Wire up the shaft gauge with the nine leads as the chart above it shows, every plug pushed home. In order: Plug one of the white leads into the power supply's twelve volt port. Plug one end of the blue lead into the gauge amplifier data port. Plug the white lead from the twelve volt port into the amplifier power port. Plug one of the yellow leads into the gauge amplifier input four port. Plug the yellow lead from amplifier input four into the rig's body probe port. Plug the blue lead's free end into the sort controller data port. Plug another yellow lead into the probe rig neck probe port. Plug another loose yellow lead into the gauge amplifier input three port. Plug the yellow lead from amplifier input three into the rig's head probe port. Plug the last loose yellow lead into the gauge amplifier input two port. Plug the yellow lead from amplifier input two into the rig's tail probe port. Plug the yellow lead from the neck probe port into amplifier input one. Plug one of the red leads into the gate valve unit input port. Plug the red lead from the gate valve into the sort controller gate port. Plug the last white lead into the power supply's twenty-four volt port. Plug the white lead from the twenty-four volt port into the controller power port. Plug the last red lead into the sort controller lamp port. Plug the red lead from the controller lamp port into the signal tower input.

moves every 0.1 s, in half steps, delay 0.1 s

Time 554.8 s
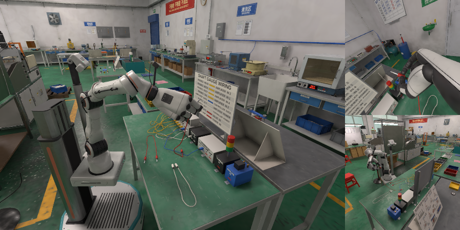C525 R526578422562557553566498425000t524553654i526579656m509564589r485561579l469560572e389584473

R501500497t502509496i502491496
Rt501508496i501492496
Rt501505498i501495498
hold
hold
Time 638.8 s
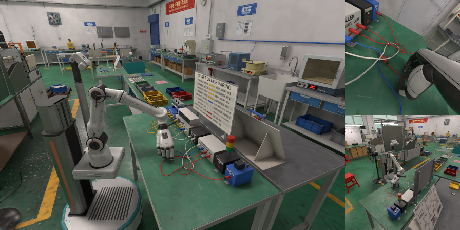C525 R498687477510600501514500401005t524548654i525586656m509561605r486557594l470555585e387583503

R497502499t500502501i500496501
Rt500502501i500496501
Rt500503500i501495500
Rt500503500i501495500
Rt500503500i501495500
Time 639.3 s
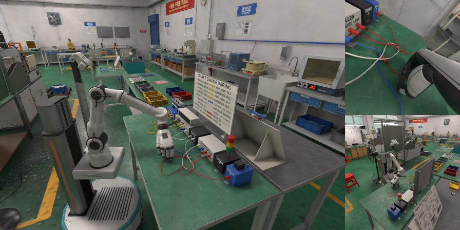C525 R498687477510600501514500401000t524551654i526580656m509561605r486557594l470555585e386583503

Rt500503500i500496500
Rt500503500i500496500
Rt500503500i500496500
Rt500503501
Rt500504500i500497500
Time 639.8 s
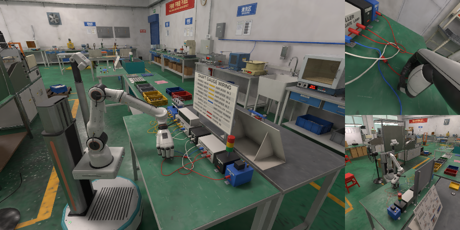C525 R498687477510600501514500401000t525556655i527575657m509561605r486557594l470555585e386583503

Ri501496500
Rt500504500
Rt500501500i500499500
R500502500t500505497i500495497m500501499r500500499l500500499
Rt501510495i501491494m500500496r500500496l500500496
Rt502514493i503487492m500500495l501500496
Rm500500495r500500496l501501496
